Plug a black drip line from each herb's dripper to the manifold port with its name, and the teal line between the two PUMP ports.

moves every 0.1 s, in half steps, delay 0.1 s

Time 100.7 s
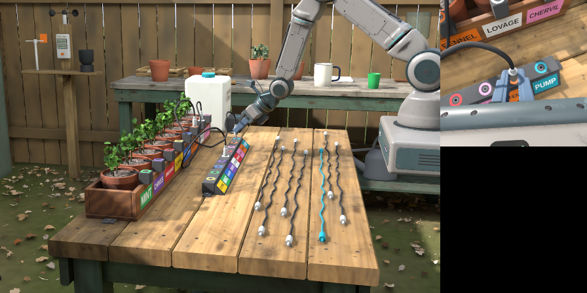C514 R512601698438571533547500588012e578480655

R499500498
hold
hold
hold
R500508500502500503500
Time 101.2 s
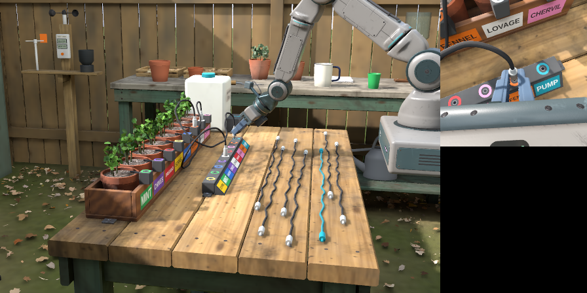C514 R511601697438571533547500588012e578480655

R498516501503500508500
R500520500
R500518500
R502518499
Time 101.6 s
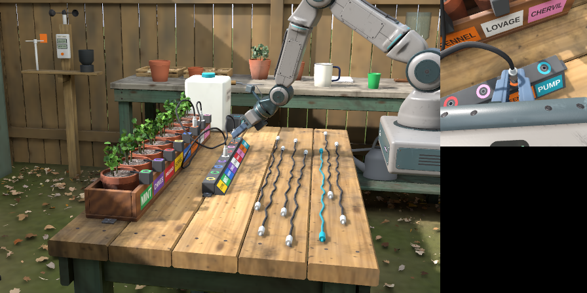C514 R511604698435568534547500588012e576483655

R500522500499500498500
R502528499499500496500
R502534499498500494500
R502538499497500492500
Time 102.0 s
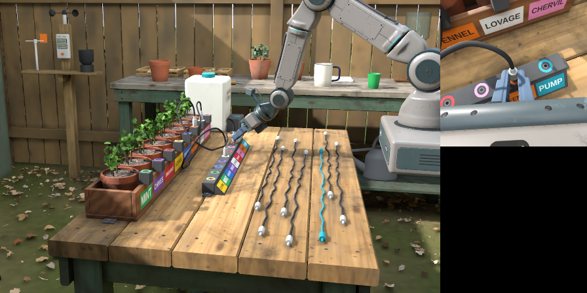C514 R511606697435567535547500588012e574486656

R502544499494500492500
R503544498
hold
R502524499
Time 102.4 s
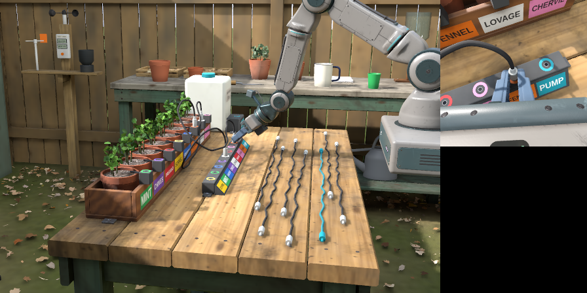C514 R511608697434567535547500588012e573487656

R502514499497500492500
R500506500498500497500
R500498500499500498500
R500496500
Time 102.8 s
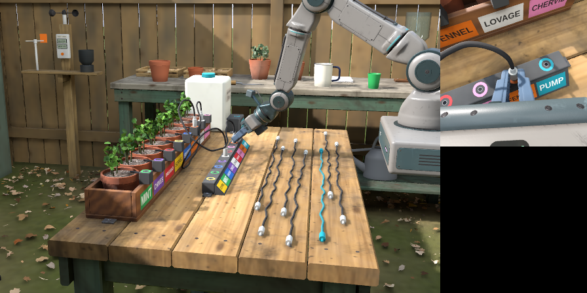C514 R511608698435568534547500588012e574487656

hold
hold
R500498500500500500511
R500500500
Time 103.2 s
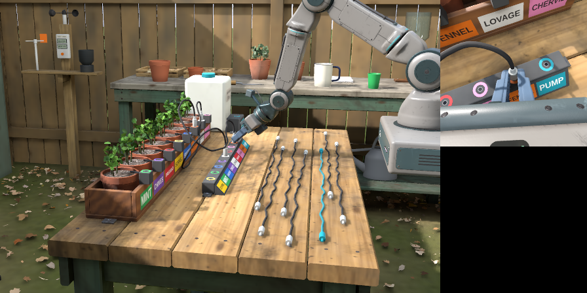C514 R511608698435568534547500588017e574486656

hold
hold
hold
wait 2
R512486493
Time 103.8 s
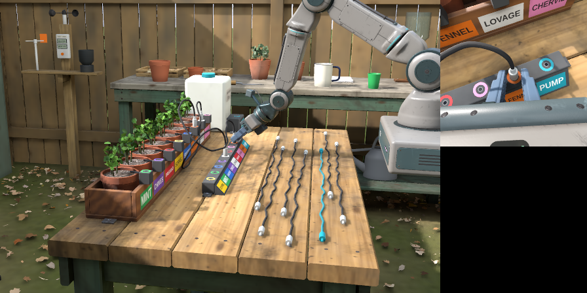C514 R511608697435568534547500588023e574486656

R525470484
R537446470
R539432459499502498500
R529418449497508492500
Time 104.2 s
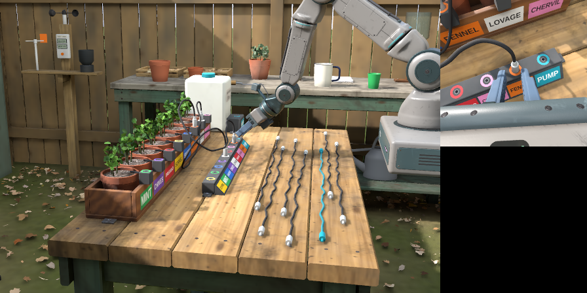C514 R518598692435568534547500588023e580476652

R516414441491514484500
R506422438486520478500
R504436438484524475500
R502456429481524474500
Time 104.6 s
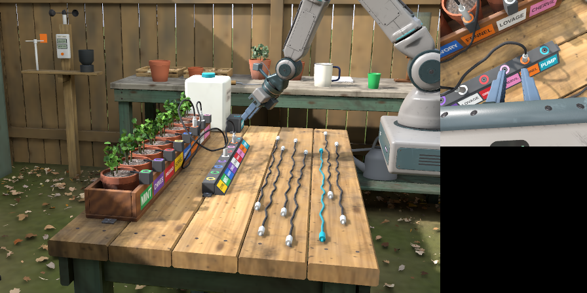C514 R521582680450579535558500582023e588462633

R501474417479524475500
R502488412479524475500
R503496410481526477500
R504500412479526478500
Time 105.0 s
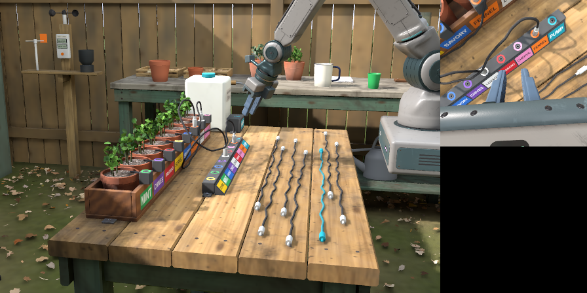C514 R521579665468590530569501572023e588461616

R504500412477524479500
R506500414475524479500
R504500412473524480500
R503500413474524482500
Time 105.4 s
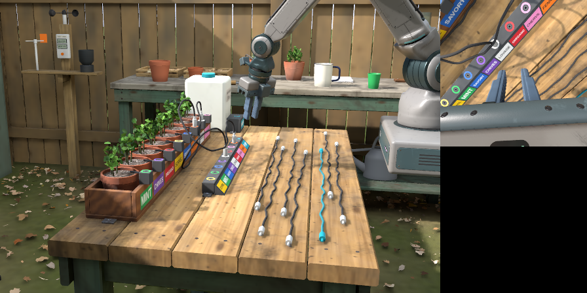C514 R522579646486597519581500559023e587463603

R503500413474524485500
R503500410472524486500
R504498412472524486500
R504498415470524487500
